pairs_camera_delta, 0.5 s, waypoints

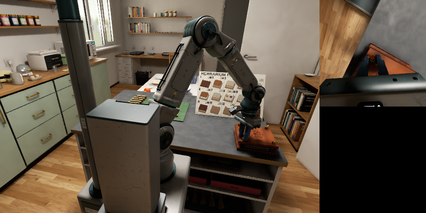R 398 142 848, 0 91 41, -33 -39 86, 19. Base. Camera 560, -1 -91 -42

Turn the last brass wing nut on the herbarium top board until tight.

position x=+1 y=+0 z=+0 rotation rx=+0.1 ry=+0.4 rz=+0.3 grip=+9 | base forward=+0 left=+0 turn_left=+0.0
